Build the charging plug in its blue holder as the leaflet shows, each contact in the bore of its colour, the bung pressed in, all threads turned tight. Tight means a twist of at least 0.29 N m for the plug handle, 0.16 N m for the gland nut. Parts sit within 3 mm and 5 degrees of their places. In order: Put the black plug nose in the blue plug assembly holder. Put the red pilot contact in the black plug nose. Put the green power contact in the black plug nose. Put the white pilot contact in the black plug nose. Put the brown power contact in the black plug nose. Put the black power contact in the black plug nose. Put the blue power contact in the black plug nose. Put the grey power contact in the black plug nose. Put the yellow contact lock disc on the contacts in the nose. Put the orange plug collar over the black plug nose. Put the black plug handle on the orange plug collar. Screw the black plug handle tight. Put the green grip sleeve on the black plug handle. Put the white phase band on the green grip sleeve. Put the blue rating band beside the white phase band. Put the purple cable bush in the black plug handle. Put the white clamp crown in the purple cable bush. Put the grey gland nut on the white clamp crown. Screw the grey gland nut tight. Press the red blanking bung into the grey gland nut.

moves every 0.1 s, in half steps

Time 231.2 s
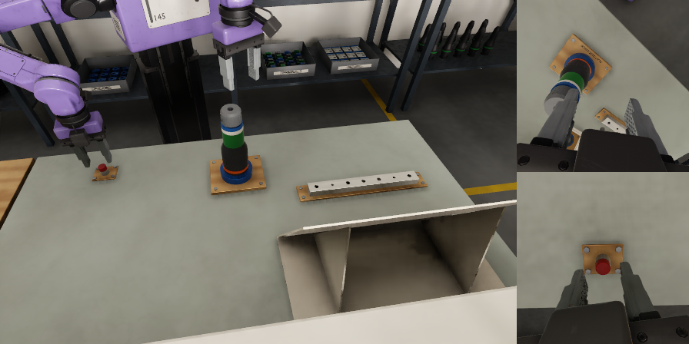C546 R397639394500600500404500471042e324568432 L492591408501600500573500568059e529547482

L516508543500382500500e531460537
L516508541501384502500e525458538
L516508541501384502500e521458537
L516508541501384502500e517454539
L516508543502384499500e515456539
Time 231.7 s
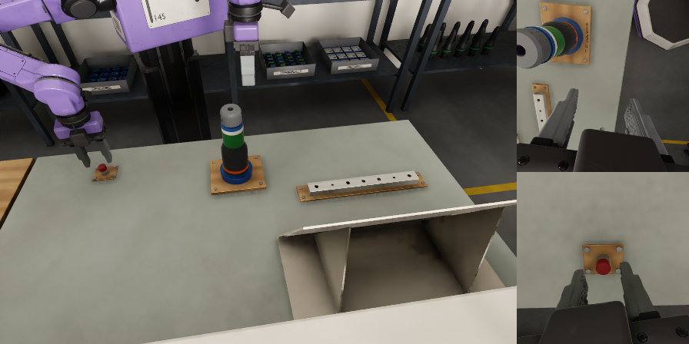C546 R397639394500600500404500471042e324568432 L495593417500600499498501600059e535537491

L517508545502384499500e512458538
L515508546500384500500
L515508546501384502500
L517508549501384502500e504454545
L518508549501386502500e502458544
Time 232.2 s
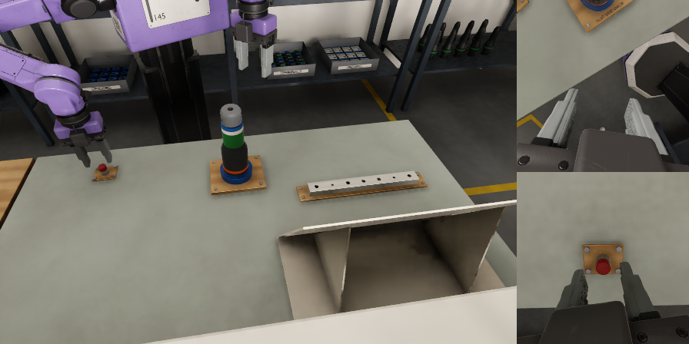C546 R397639394500600500404500471042e324567432 L499596428500600500413500550059e537526501

L518506547500400500500e501462542
L515504539502420499500e498468535
L510502526502452499500
L504502511502478499500
hold
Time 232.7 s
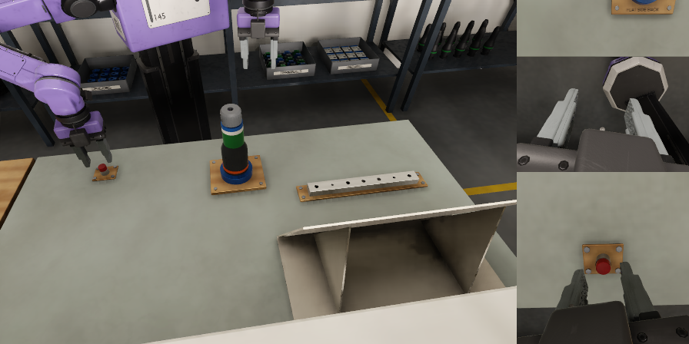C546 R397639394500600500404500471042e324568432 L502596435501600500400501505059e537520508

hold
hold
R501514502
R500528504
R499536503
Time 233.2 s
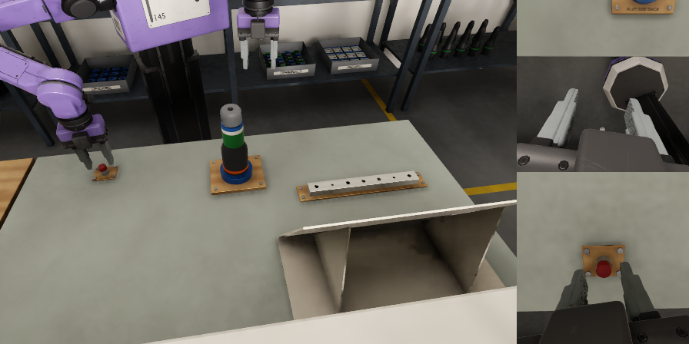C546 R397642394500600500404500471042e324567431 L502596435501600500400501506059e537520507

R498532501 L500500500
hold
R500508500
hold
hold
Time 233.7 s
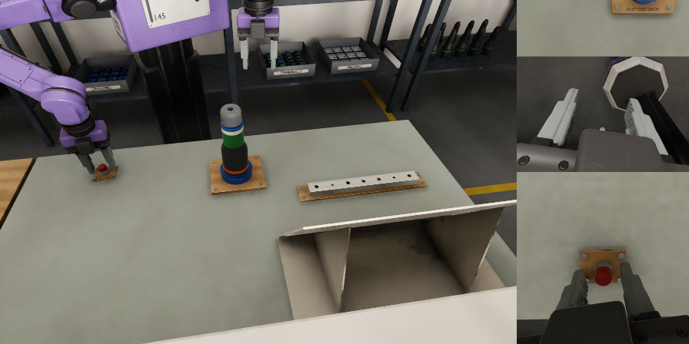C546 R397645394500600500404500471042e325564430 L502596435501600500400501506059e537520507

hold
R500500500500500500460
R500500500500500500460
R500500500500500500472
hold
R501478502
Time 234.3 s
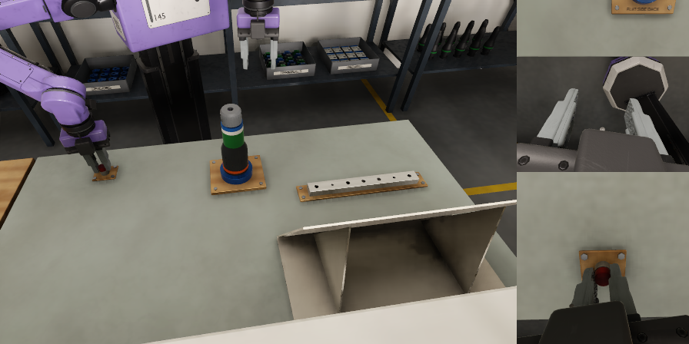C546 R397645394500600500404500471018e325564430 L502596435501600500400501506059e537520507

R503442501
R511406500
R519384499
R534378500
R551378498
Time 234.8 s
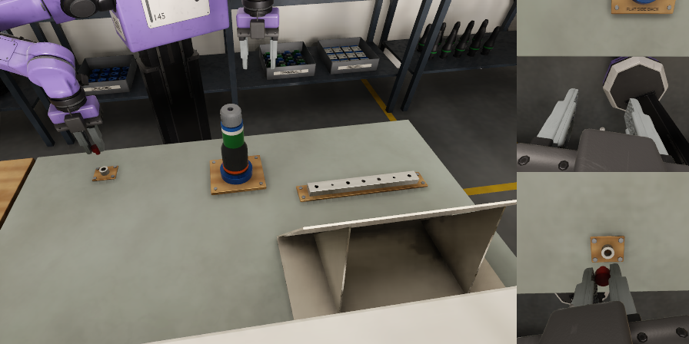C546 R400625394500600499404500471018e324565431 L501596435501600500400501506059e537520507

R565386497
R580392495
R591402498
R602410498
R610420497
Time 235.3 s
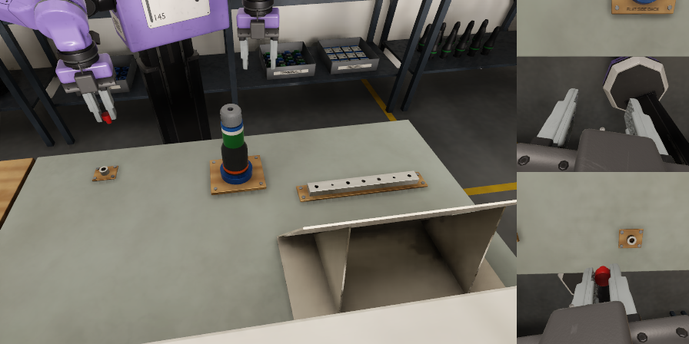C546 R417602393499600500404499471018e340537422 L502596435501600500400501506059e537520507

R616430497
R621438497e611432482
R623446498e613448483
R627454497e617460486
R632462497e623470492
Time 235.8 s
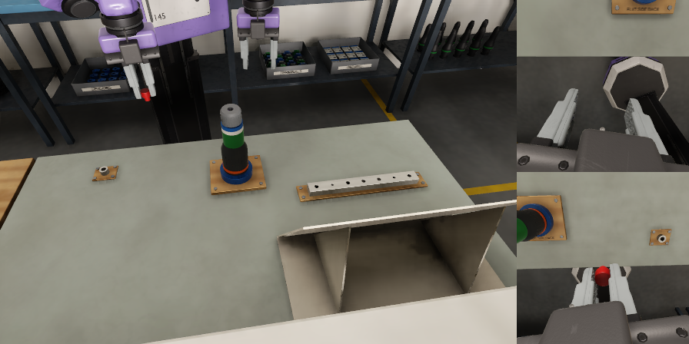C546 R444588392499600500404499471018e366521417 L502596435501600500400501506059e537520507

R633470496e626482495
R634480498e628494499
R634492498e629506500
R633508496e628520505
R614530497e611532505
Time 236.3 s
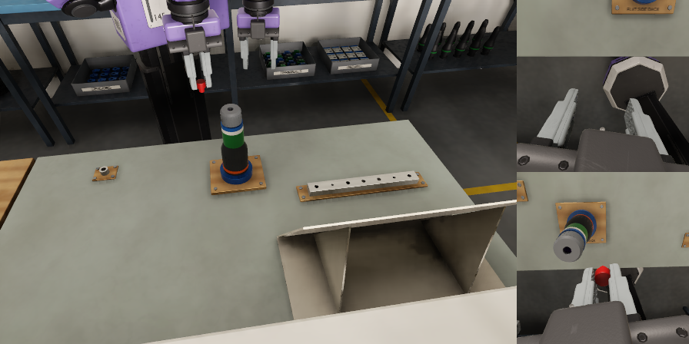C546 R474584391499600501404499471018e396520417 L502596435501600500400501506059e537520507

R583552499e579536500
R545552500
R519532499
hold
hold
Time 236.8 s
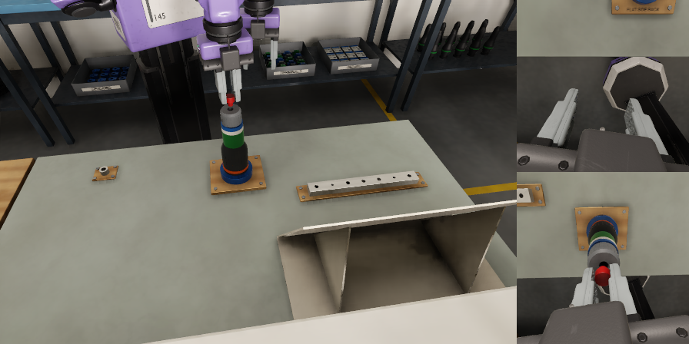C546 R486592391500600500404500471018e407525417 L502596435501600500400501506059e537520507

hold
hold
R500504500
R497506499
R497510499
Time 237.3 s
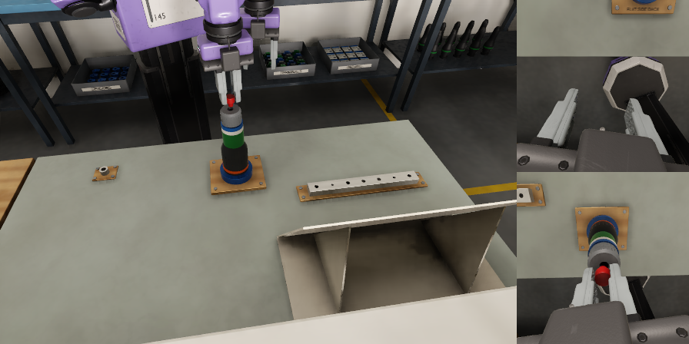C546 R486592391500600500404500471018e407525417 L502596435501600500400501506059e537520507

R500512500
R500514500
R500514500
R500514500
R500514500
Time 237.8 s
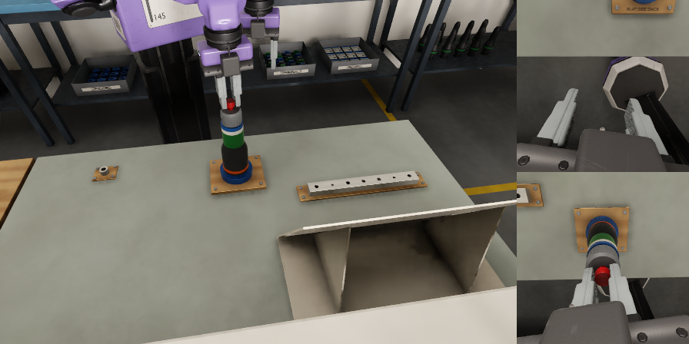C546 R485595391500600500404500471018e407526416 L502596435501600500400501506059e537520507

R500516500
R502518499
R500520500
R500522500
R502516499
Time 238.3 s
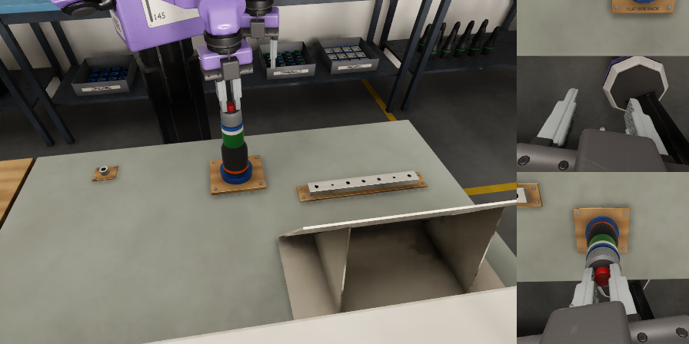C546 R485597391500600500404500471018e407527416 L501596435501600500400501506059e537520507

R502506499
R500500500
R500498500
hold
hold
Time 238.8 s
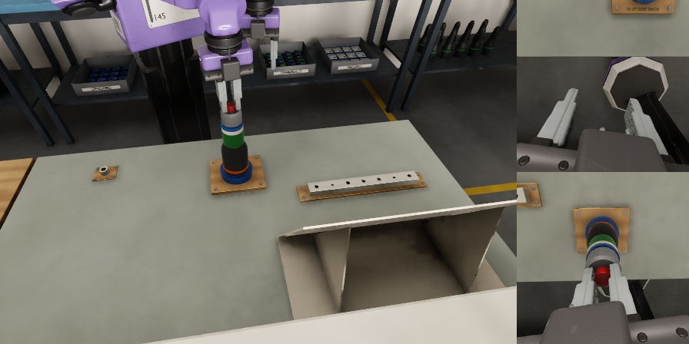C546 R485597391500600500404500471018e407526416 L502596435501600500400501506059e537520507

hold
hold
R500498500500500500540
R500498500500500500540
R500498500500500500540
R500498500500500500512
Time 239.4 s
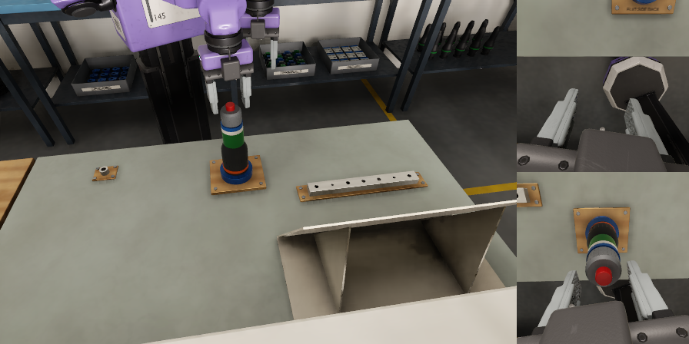C546 R485597391500600500404500471058e407526416 L502596435501600500400501506059e537520507

R500498500
R500478500
R496450500e491488505
R476434492
R449436483
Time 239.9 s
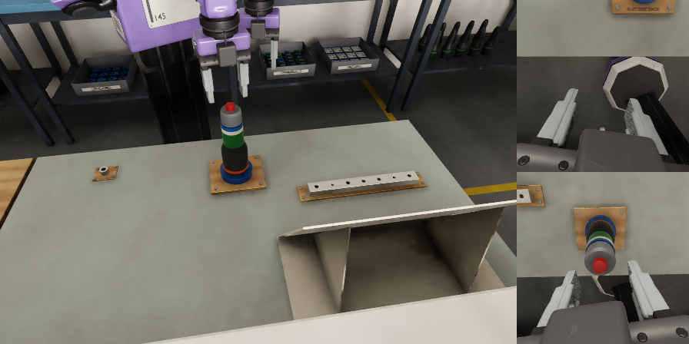C546 R483588390500600500404500471059e405524417 L502597435500600500400500506059e537520507

R424452473
R409466468
R399480466e410492489
R399488466e408500488
R410496470
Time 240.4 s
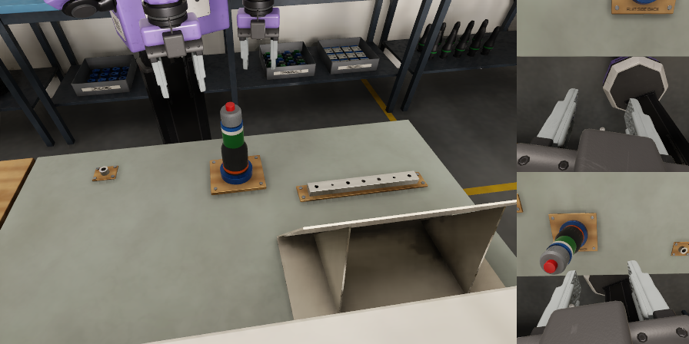C546 R464582384500600500404500471059e387520416 L502596435501600500400501506059e537520507

R424498475
R451502484
R476500492
hold
R500500500500500500500
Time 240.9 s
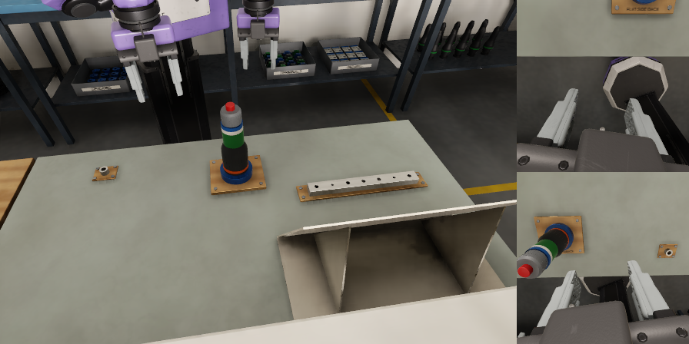C546 R454582380500600500404500470059e378520415 L502596435501600500400501506059e537520507

hold
hold
hold
hold
hold
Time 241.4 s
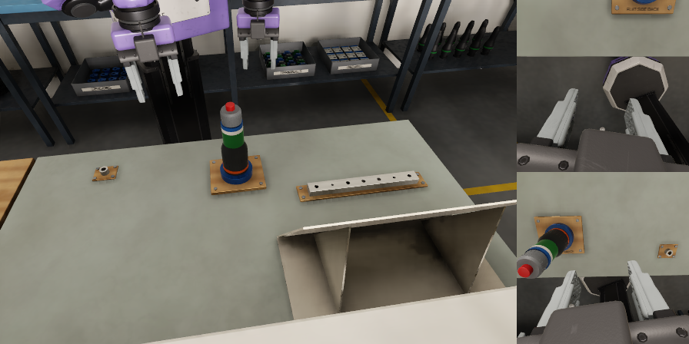C546 R454582380500600500404500470059e378521415 L502596435501600500400501506059e537520507

hold
hold
hold
hold
hold
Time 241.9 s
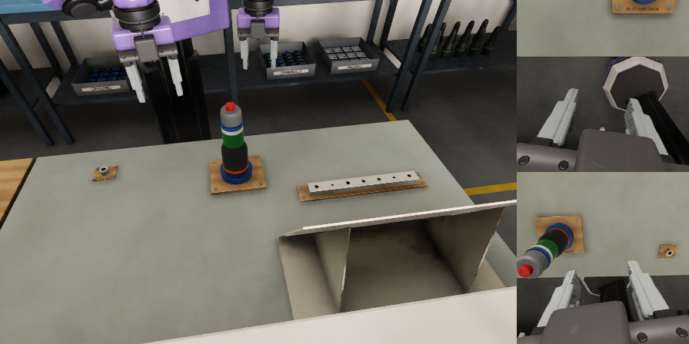C546 R454582380500600500404500470059e378521415 L502596435501600500400501506059e537520507

done
